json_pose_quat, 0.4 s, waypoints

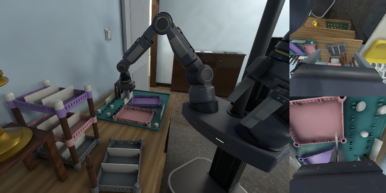R 387 -489 864, -10 -10 -99, 70 -71 0, 3. L 337 157 1103, 29 -29 -91, 71 70 0, 110. Base. Camera 683 299 1273, -43 -79 -43, -88 48 0
{"right": {"position": [0.387, -0.489, 0.864], "rotation": [0.026, 0.924, 0.377, -0.065], "gripper": 0.003}, "left": {"position": [0.337, 0.157, 1.103], "rotation": [0.192, 0.377, 0.902, -0.081], "gripper": 0.110}, "base": [0.000, 0.000, 0.000]}

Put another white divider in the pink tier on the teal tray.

{"right": {"position": [0.421, -0.400, 0.847], "rotation": [0.025, 0.924, 0.377, -0.066], "gripper": 0.000}, "left": {"rotation": [0.193, 0.377, 0.902, -0.082]}}
